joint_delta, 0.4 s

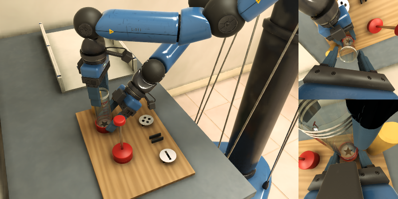R joints -25 0 73 -38 -32 52, 545 -82 34, 76 -1 -65, -2 -100 0, 59. L joints -32 36 56 0 -91 -7, 555 -82 150, 0 0 -100, 63 78 0, 61. Torso joints 831. Base. Camera 715 517 642, -37 -67 -65, -88 48 1

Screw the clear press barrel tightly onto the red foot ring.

R500500500504499497489 L500501499500499980500 B500500500
